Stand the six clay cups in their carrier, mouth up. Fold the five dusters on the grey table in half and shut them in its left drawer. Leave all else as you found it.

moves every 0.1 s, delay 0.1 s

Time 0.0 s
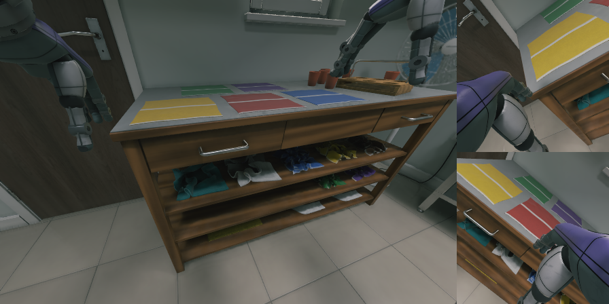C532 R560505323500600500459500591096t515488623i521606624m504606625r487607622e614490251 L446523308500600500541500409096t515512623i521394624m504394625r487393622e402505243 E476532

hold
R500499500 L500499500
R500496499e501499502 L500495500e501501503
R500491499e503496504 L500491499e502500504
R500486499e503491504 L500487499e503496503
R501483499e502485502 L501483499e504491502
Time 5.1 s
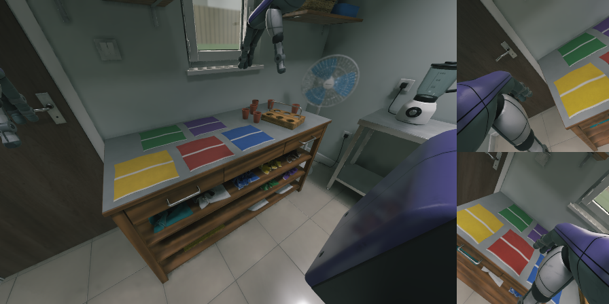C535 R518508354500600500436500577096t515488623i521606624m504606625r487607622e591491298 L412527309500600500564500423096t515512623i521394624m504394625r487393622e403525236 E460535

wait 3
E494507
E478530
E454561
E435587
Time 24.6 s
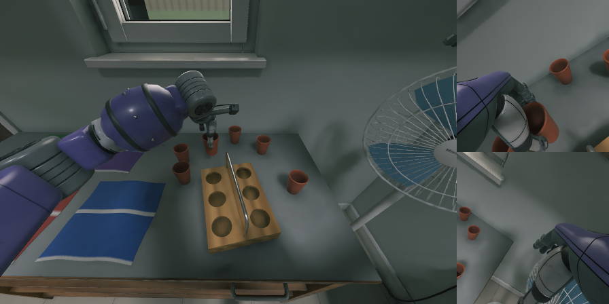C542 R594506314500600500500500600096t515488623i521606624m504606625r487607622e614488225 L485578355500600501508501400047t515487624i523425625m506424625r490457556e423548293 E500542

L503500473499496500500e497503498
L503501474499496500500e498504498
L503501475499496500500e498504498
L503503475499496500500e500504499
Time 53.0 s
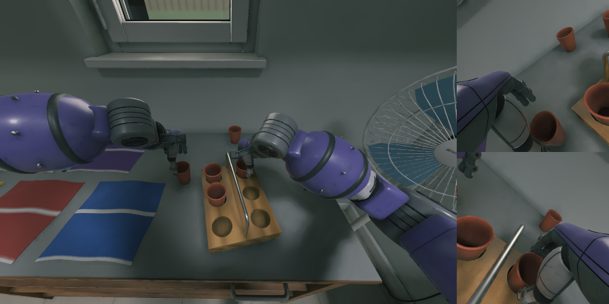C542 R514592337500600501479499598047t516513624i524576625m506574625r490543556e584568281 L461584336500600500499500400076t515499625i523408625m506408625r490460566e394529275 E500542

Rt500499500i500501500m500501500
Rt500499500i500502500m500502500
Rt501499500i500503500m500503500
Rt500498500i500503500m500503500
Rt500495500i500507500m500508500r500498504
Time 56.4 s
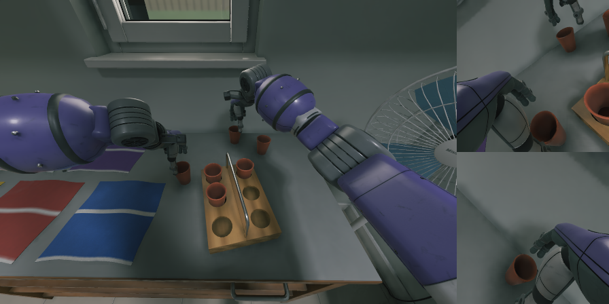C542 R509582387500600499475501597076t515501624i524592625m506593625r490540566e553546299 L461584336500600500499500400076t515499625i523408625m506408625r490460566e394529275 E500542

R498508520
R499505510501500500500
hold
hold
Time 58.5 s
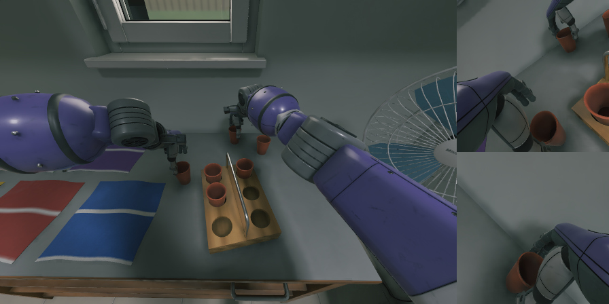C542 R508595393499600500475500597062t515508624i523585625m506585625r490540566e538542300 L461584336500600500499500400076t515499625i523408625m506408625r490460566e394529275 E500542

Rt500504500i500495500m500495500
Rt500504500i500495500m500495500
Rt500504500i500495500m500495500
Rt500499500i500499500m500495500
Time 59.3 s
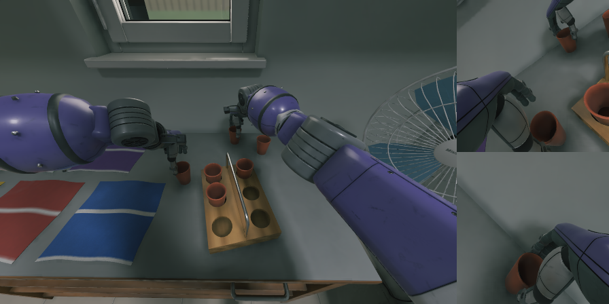C542 R508595393499600500475500597050t515512624i524578626m506575626r490540566e538542300 L461584336500600500499500400076t515499625i523408625m506408625r490460566e394529275 E500542

Rt501516498m500494498
Ri499491499m500492498r500500497
Rr500500497
hold
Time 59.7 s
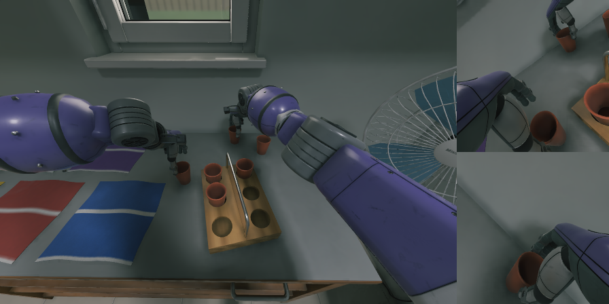C542 R508595393499600500475500597047t515515624i524577625m506576625r490540563e538542300 L461584336500600500499500400076t515499625i523408625m506408625r490460566e394529275 E500542

Rm500493499r500501497
hold
R500497500
R500485498t502515498r500501497
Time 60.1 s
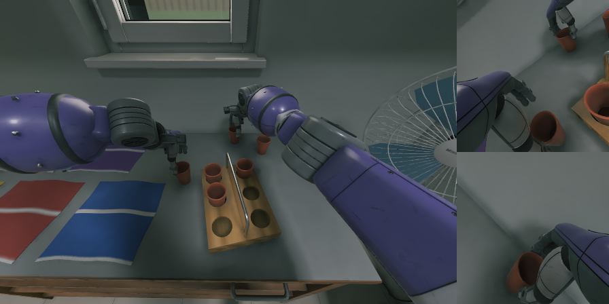C542 R508595393499600500475500597046t515515624i524577625m506575625r490541559e538542300 L461584336500600500499500400076t515499625i523408625m506408625r490460566e394529275 E500542

R501472496
R502467492
R502468487
R503470480
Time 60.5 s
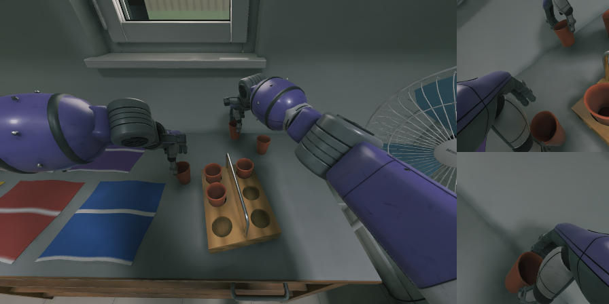C542 R508586392500600500475500597046t516515624i524577625m506575625r490542556e546541300 L461584336500600500499500400076t515499625i523408625m506408625r490460566e394529275 E500542

R505473473e540497497
R508474463
R510477455499501500500
R510483450
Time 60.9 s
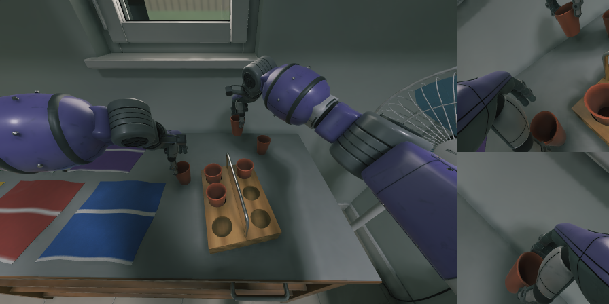C542 R510575381500600501475499597046t516515624i524577625m506575625r490542556e563540299 L461584336500600500499500400076t515499625i523408625m506408625r490460566e394529275 E500542

R509488450
R508494451499500500500
R506498453e528503487
R505500452499501500500e526502487
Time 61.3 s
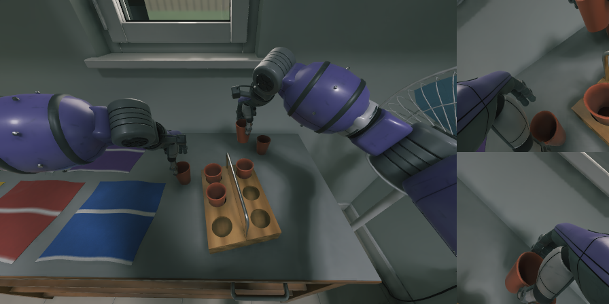C542 R514569360500600501477499597046t516515624i524577625m506575625r490542556e579543294 L461584336500600500499500400076t515499625i523408625m506408625r490460566e394529275 E500542

R504501451e523504487
R504501453e519504488
R503501456e515502490
R502502459e513502491
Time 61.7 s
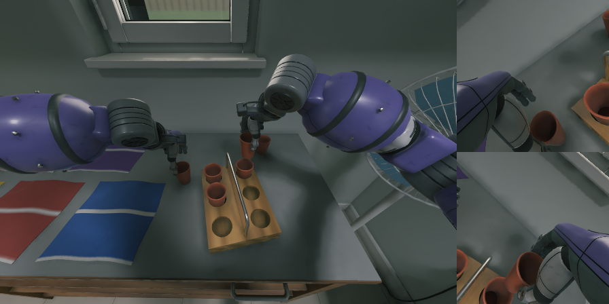C542 R517569340500600501478499597046t516515624i524577625m506575625r490542556e589544288 L461584336500600500499500400076t515499625i523408625m506408625r490460566e394529275 E500542

R502503463499501500500
R502504467
R501506471
R500509477
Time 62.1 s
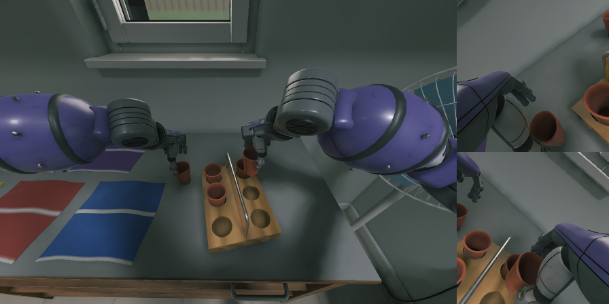C542 R518571324500600501479499598046t516515624i524577625m506575625r490542556e594545285 L461584336500600500499500400076t515499625i523408625m506408625r490460566e394529275 E500542

R500512484499501500500
R500514491
R500515497499500500500
R500517500t500515498r500501499
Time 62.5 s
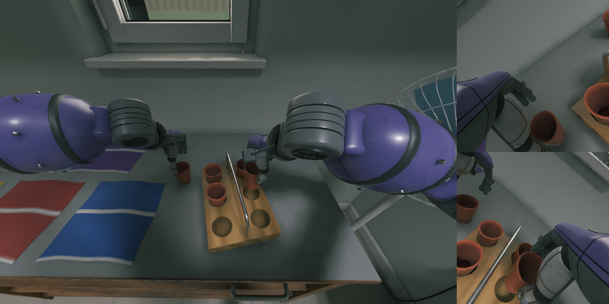C542 R518575317500600501480499598046t516515624i524577625m506575625r490542556e595548283 L461584336500600500499500400076t515499625i523408625m506408625r490460566e394529275 E500542

R500517501
R500511500
hold
hold
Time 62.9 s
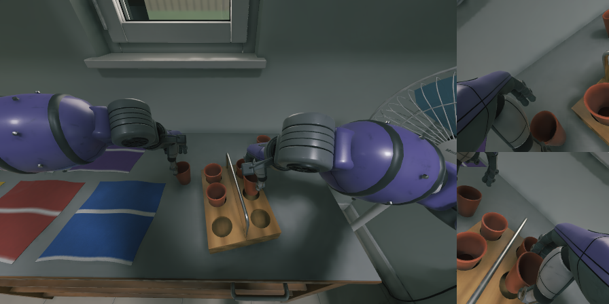C542 R518581317500600500479500598046t515515624i524577625m506575625r490543555e596552281 L461584336500600500499500400076t515499625i523408625m506408625r490460566e394529275 E500542

hold
R500507500
R500513500e502504497
R500515499e502504497
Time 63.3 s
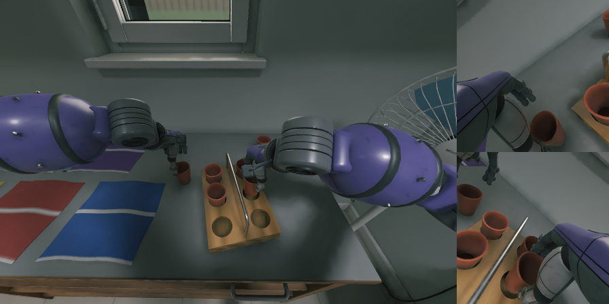C542 R518583317500600500479500598046t515515624i524577625m506575625r490543555e596552281 L461584336500600500499500400076t515499625i523408625m506408625r490460566e394529275 E500542

R500513499
R500513500
R500513500
R500510500
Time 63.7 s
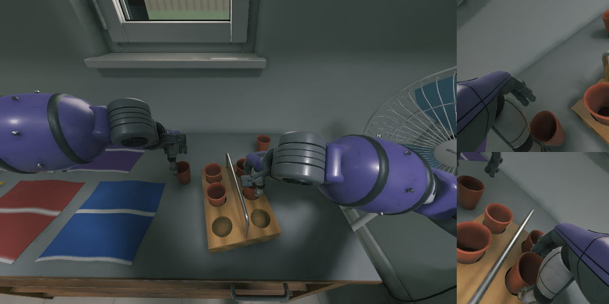C542 R518589317500600500479500598046t515515624i524577625m506575625r490543555e597554279 L461584336500600500499500400076t515499625i523408625m506408625r490460566e394529275 E500542

R500506500
R500504500
R500503500
R500502500
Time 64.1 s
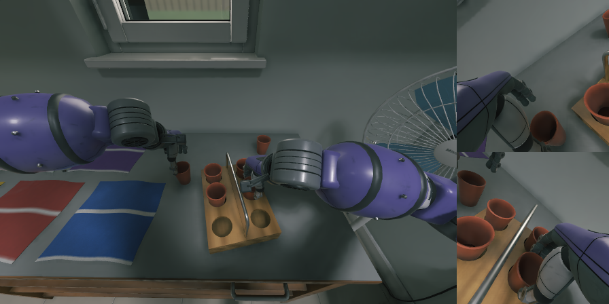C542 R518592317500600500479500598046t515515624i524577625m506575625r490543555e597556278 L461584336500600500499500400076t515499625i523408625m506408625r490460566e394529275 E500542

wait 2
Rt501512499i499494500m500495499
Rt500504500i500498500m500498500
Rt500499500i500501500m500501500
Rt500499500i500501500m500501500
Rt500499500i500502500m500502500
Rt500498500i500503500m500503500
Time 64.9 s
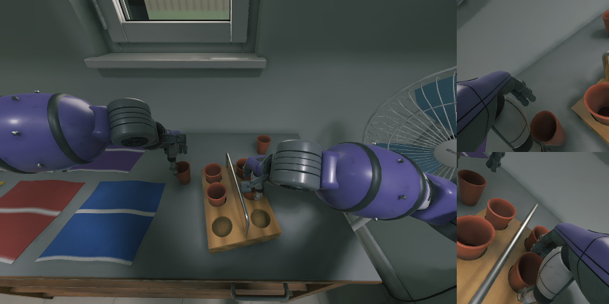C542 R518592317500600500479500598050t515513624i524578626m506576626r490543555e597556278 L461584336500600500499500400076t515499625i523408625m506408625r490460566e394529275 E500542

Rt500495500i500506500m500508500r500499502
Rr500499505
Rt500498500m500505500r500499505
Rm500504500r500499505
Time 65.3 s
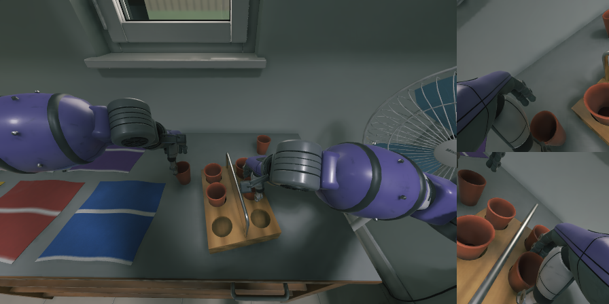C542 R518592317500600500479500598059t515509625i524583626m506582626r490542557e597556278 L461584336500600500499500400076t515499625i523408625m506408625r490460566e394529275 E500542

Rm500504500r500499505
R500497500r500499505
R500492499
R500486499
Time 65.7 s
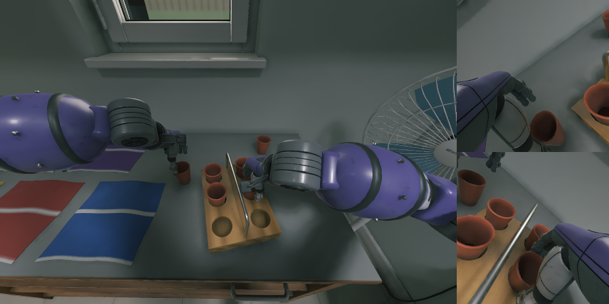C542 R518592317500600500479500598062t515508624i524584626m506586626r490541564e597556278 L461584336500600500499500400076t515499625i523408625m506408625r490460566e394529275 E500542

R500482499m500499500
R500479500
R500481500
R500488500
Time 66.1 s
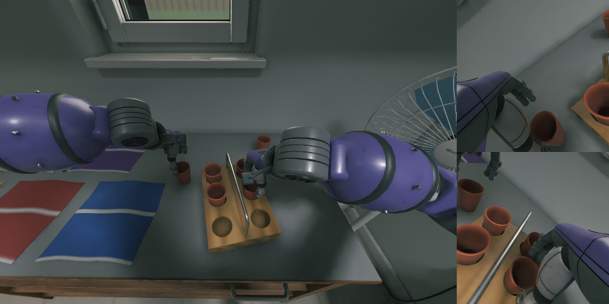C542 R518585316500600500479500598062t515508624i524584626m506586626r490541566e597553280 L461584336500600500499500400076t515499625i523408625m506408625r490460566e394529275 E500542

R500496500
hold
hold
R506494513500501500500t500498500i500503500m500502500
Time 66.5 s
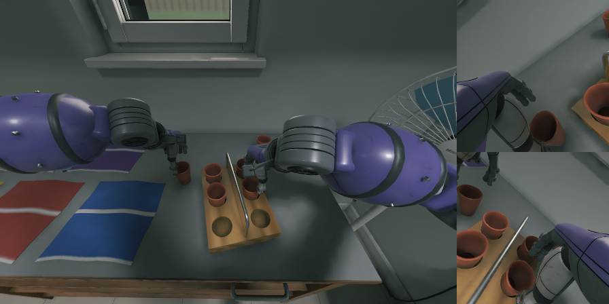C542 R518582316500600500479500598062t515508624i524584626m506585626r490541566e596552281 L461584336500600500499500400076t515499625i523408625m506408625r490460566e394529275 E500542

R513488526t500497500i500504500m500503500e506488499
R516486532500502500500t500496500i500505500m500504500e506487499
R515489533500502500500i500503500e504490500
R514492534501502500500t500495500i500504500m500504500
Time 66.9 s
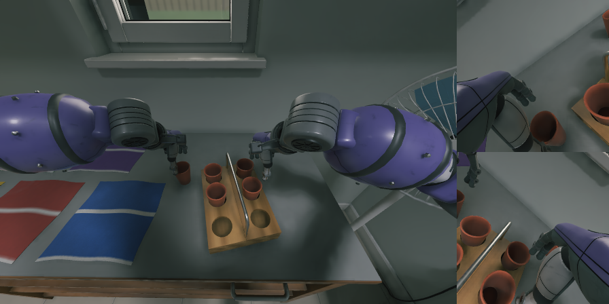C542 R523577327500600500481500598069t515505625i524589626m506589626r490541566e598549281 L461584336500600500499500400076t515499625i523408625m506408625r490460566e394529275 E500542

R513495533501502500500
R512497534
R512500535500501500500
R511503535500501500500
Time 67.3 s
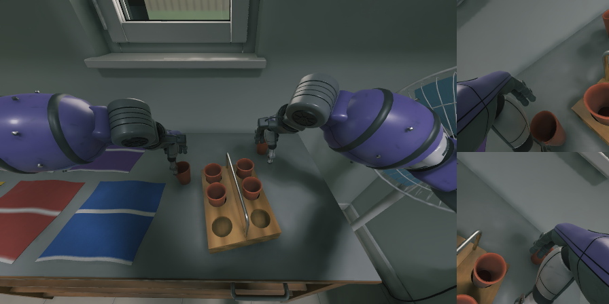C542 R528575341500600500483500599076t515501625i524592626m506592626r490541566e597546282 L461584336500600500499500400076t515499625i523408625m506408625r490460566e394529275 E500542

R510504535
R510506535501501500500
R510507536501502500500e490498508
R509509537
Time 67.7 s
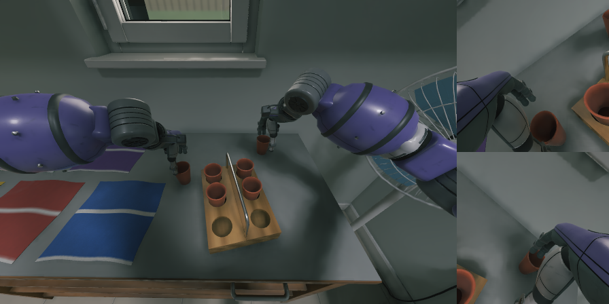C542 R533577356500600500485500599076t515501625i524592626m506592626r490541566e594547284 L461584336500600500499500400076t515499625i523408625m506408625r490460566e394529275 E500542

R508511537
R507514537501501500500
R507515535
R504511522
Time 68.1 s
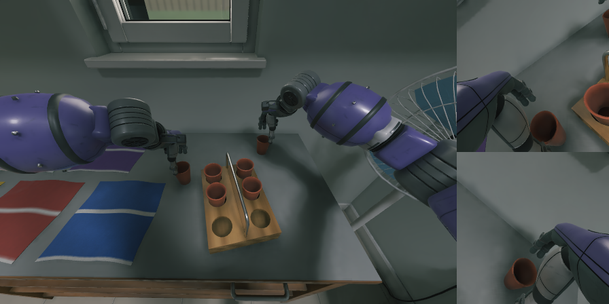C542 R536582371500600500486500599076t515501625i524592626m506592626r490541566e587547289 L461584336500600500499500400076t515499625i523408625m506408625r490460566e394529275 E500542

R501504508
R500500500
R500500499500501500500
hold
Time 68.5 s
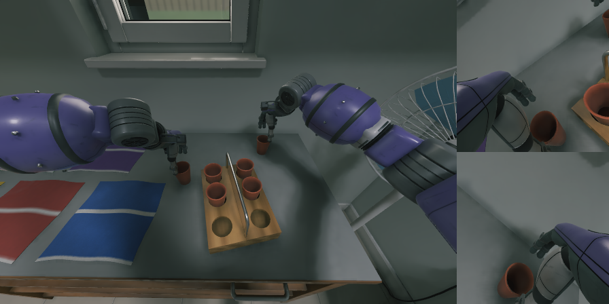C542 R537584375500600500486500599076t515501625i524592626m506592626r490541566e584547291 L461584336500600500499500400076t515499625i523408625m506408625r490460566e394529275 E500542

hold
hold
R500501500 L500501500
Re500495499 Le501495500
Re499492498 Le501492500
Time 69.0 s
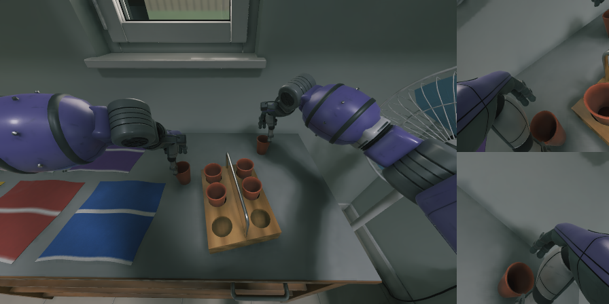C542 R537585375500600500487500599076t515501625i524592626m506592626r490541566e584547291 L461585336500600500499500400076t515499625i523408625m506408625r490460566e394529275 E500542

R500500501e498491498 Le502491500
Re497492497 Le502491500
R500502500e497490497 Le502490500
Re497489496 L500502500e503489500
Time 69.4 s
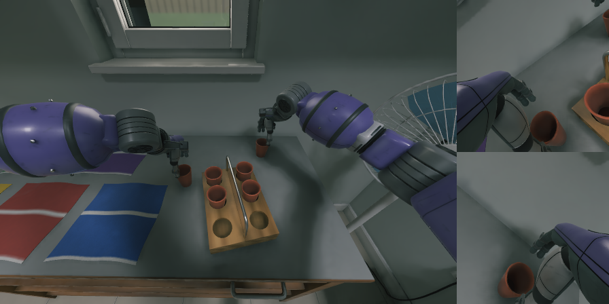C542 R537590377500600500487500599076t515501625i524592626m506592626r490541566e583550291 L461590338500600500499500400076t515499625i523408625m506408625r490460566e394531277 E500542

Re496488496 Le503488499
Re495487496 Le504488499
Re494486496 Le504487499
Re493486495 L500500499e505487499
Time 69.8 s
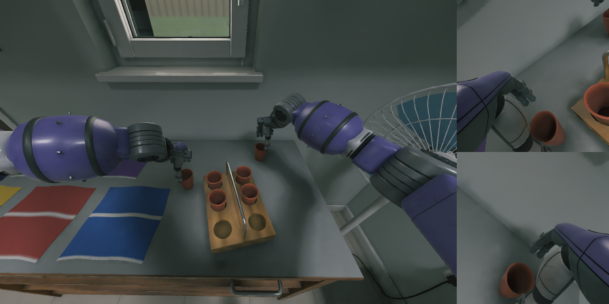C542 R537599379500600500487500599076t515501625i524592626m506592626r490541566e582553292 L461599340500600500499500400076t515499625i523408625m506408625r490460566e396535279 E500542

Re492485495 Le505485499
R500500500e491485495 Le506486499
R500500499e492488496 L500501500e505489499
Re494490497 L500499500e504492499
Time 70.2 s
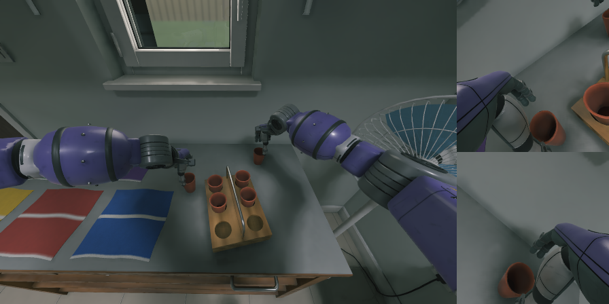C542 R537608383500600500487500599076t515501625i524592626m506592626r490541566e578556294 L461608343500600500499500400076t515499625i523408625m506408625r490460566e398538282 E500542

R500500500 L500499500e502495499
R500499500
hold
hold
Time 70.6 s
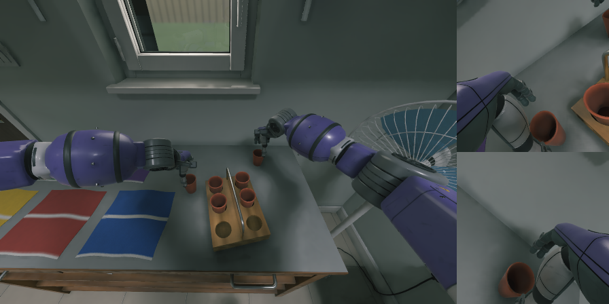C542 R537612384500600500487500599076t515501625i524592626m506592626r490541566e576556294 L461611344500600500499500400076t515499625i523408625m506408625r490460566e399539283 E500542

hold
L500499500
hold
R500504500 L500505500
R500511500 L500512500
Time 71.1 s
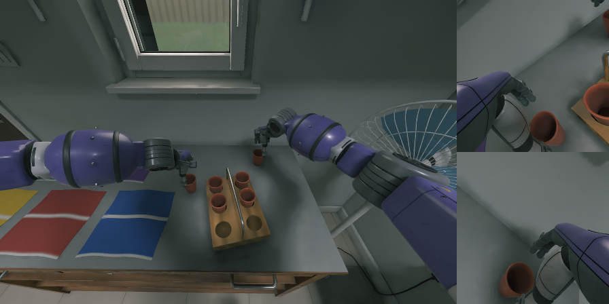C542 R537611384500600500487500599076t515501625i524592626m506592626r490541566e576556294 L461611344500600500499500400076t515499625i523408625m506408625r490460566e399539283 E500542

R499517500 L500517500
R499517501 L500517501
R499517500 L500517500
R500517500 L500518500
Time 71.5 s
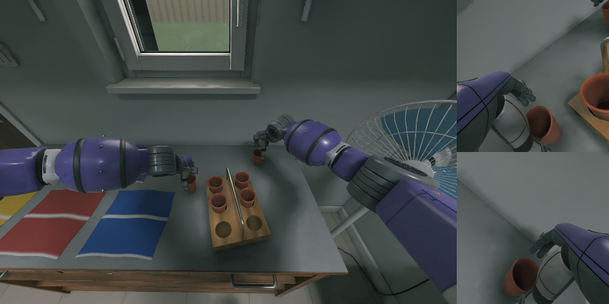C542 R536618384500600500487500599076t515501625i524592626m506592626r490541566e575559294 L461618345500600500499500400076t515499625i523408625m506408625r490460566e400542283 E500542

R500512500 L500512500
L500506500
hold
Rm500499500 Lt500499500i500501500m500501500
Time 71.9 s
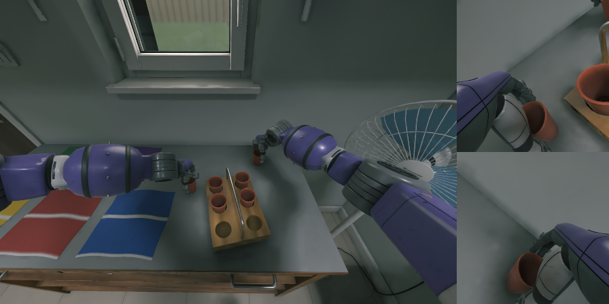C542 R536622384500600500487500599076t515501625i524592626m506592626r490541566e573561293 L461622345500600500499500400076t515499625i523408625m506408625r490460566e401545283 E500542

Rt500504500i500496500m500495500 Lt500496500i500505500m500505500
hold
Rt500504500m500495500 Lt500496500i500505500m500505500
Rt500504500i500497500m500495500 Lt500496500i500505500m500505500
Rt500504500i500496500m500495500 Lt500496500i500505500m500505500
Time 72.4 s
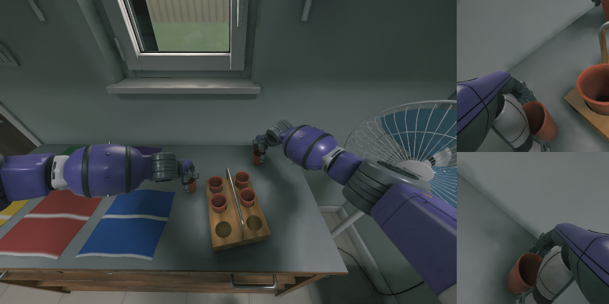C542 R536622384500600500487500599067t515505625i524588626m506586626r490541566e573561293 L461622344500600500499500400066t515495624i523414625m506413625r490460566e401545283 E500542

Rt500504500m500495500 Lt500496500i500505500m500505500
Rt500504500i500496500m500495500 Lt500496500i500505500m500505500
Rt500504500i500496500m500495500 Lt500496500i500505500m500505500
Rt500504500i500496500m500494500 Lt500496500i500505500m500505500
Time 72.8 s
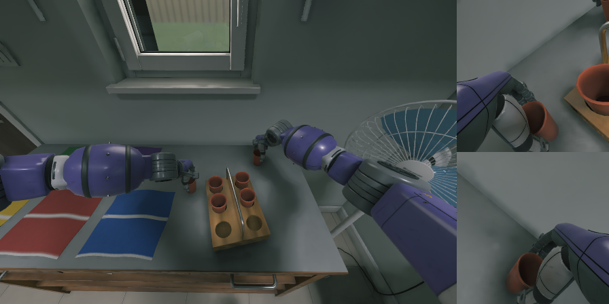C542 R536622384500600500487500599057t515510625i524583626m506580626r490541566e573561293 L461622344500600500499500400055t515490624i523421625m506420625r490460566e401545283 E500542

Rt500504500i500495500m500494500 Lt500496500i500505500m500505500
Rt500504500i500495500m500494500 Lt500501500i501500500m500505500
Rt500499500i500495500m500500499 Lt500496500i500501500m500501500
Ri500494500 Lt500490499i500504499m500503499r500500498
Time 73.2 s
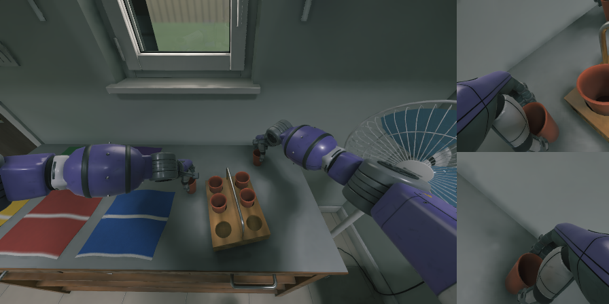C542 R536622384500600500487500599049t515512625i524577626m506575626r490541566e573561293 L461622345500600500499500400051t515489625i524423626m506424626r490460566e401545283 E500542

Rt500501500i500499500m500498500 Lt501483498i499507499m500505498r500500497
Rt500509499i499498499m500495499r500500499 Lt501485498m500506498r500500497
Rt501515499i499495499m500493499r500500497 Lt501484498i499509499m500508498r500500497
Rt501517498i499493499m500492498 Lr500500497
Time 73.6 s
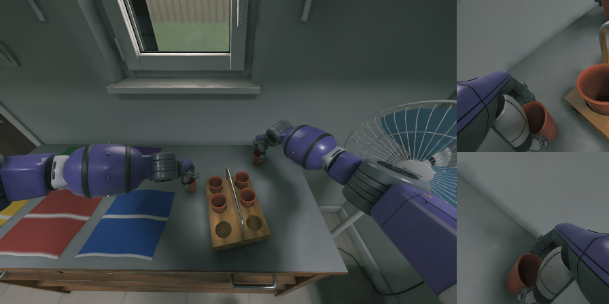C542 R536622384500600500487500599048t515512624i524576625m506574625r490541565e573561293 L461622344500600500499500400048t515486624i524424625m506424625r490460563e401545283 E500542

Rr500500497 Lr500500497
Ri499492499m500491498r500500497 Lr500500497
hold
Rr500501497 Lr500499498
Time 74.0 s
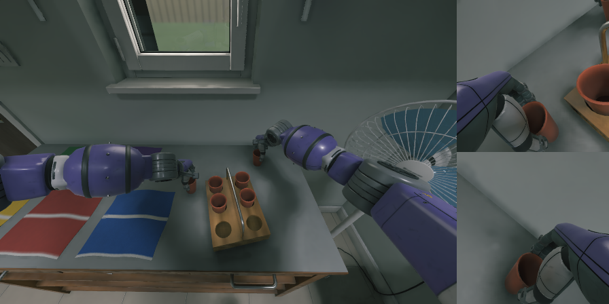C542 R536622384500600500487500599047t515513624i524576626m506574625r490541561e573561293 L461622344500600500499500400047t515486624i524424625m506424625r490460559e401545283 E500542

hold
hold
R500489499r500501497 Lr500499499
R500475496
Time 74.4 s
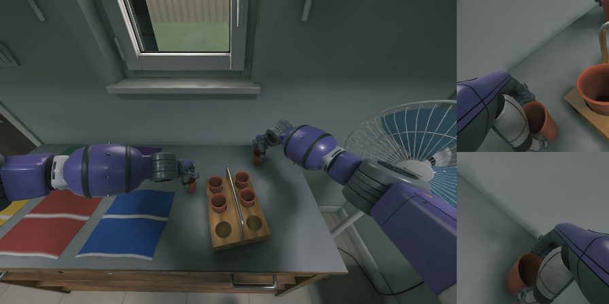C542 R536622384500600500487500599047t515513624i524575626m506574625r490542559e573561293 L461622344500600500499500400047t515486624i524424625m506424625r490459557e401545283 E500542

R500468493
R501473489 Lr499499499
R501479482e522491493
R502484472500499500500
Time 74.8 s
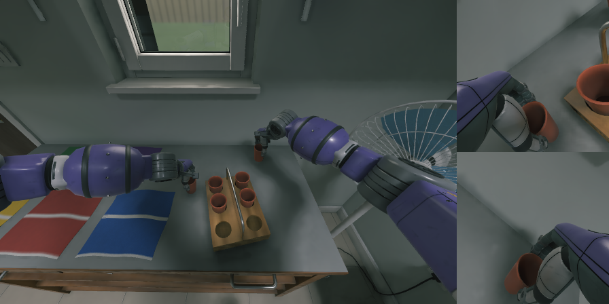C542 R536610380500600500487500599047t515513624i524575626m506574625r490543556e579558292 L461622344500600500499500400047t515486624i524424625m506424625r490457556e401545283 E500542

R504488459
R505491449499499500500
R504493445499499500500
R503495444
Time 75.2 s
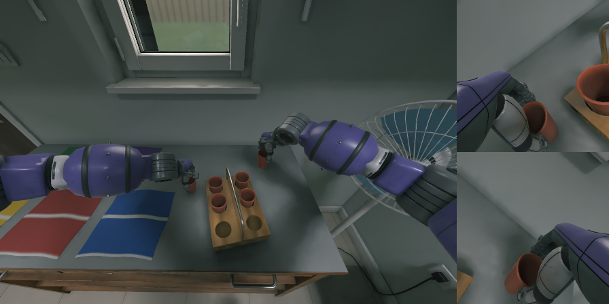C542 R538605362500600501486499599047t515513624i524575626m506574625r490543556e592557285 L461622344500600500499500400047t515486624i524424625m506424625r489457556e401545283 E500542

R502498448499499500500e527497475
R500500453e521496479
R498501454499498500500
R496501456 L500500500
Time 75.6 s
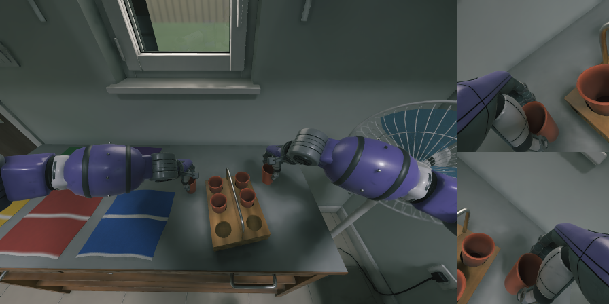C542 R538605341500600501485499599047t515513624i524575626m506574625r490543556e604556274 L461623345500600500499500400047t515486624i524424625m506424625r489457556e401545283 E500542

R496501458
R495501461499499500500
R494501465499498500500
R493501467
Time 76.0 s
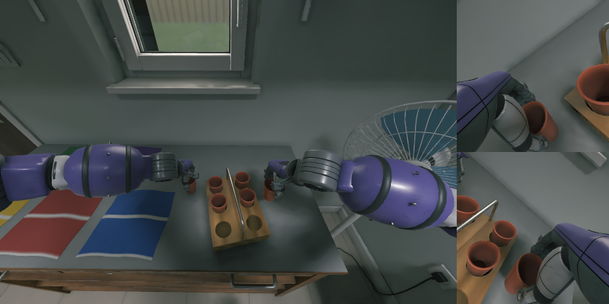C542 R537605324500600501483499599047t515513624i524575626m506574625r490543556e609557267 L461623345500600500499500400047t515486624i524424625m506424625r489457556e401545283 E500542

R492501472500499500500
R489502476e499503500
R485504479499499500500
R480504481499498500500
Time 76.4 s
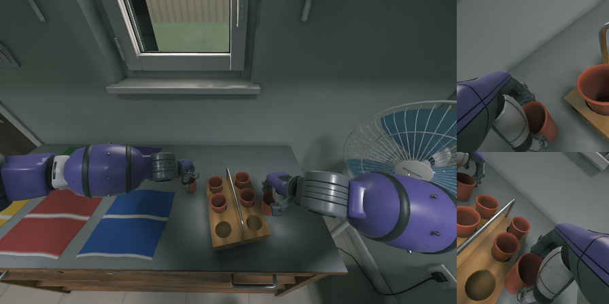C542 R533606313500600501482499598047t515513624i524575626m506574625r490543556e610558265 L461623345500600500499500400047t515486624i524424625m506424625r489457556e401545283 E500542

R476506483
R474506486500499500500
R481504491
R491502496
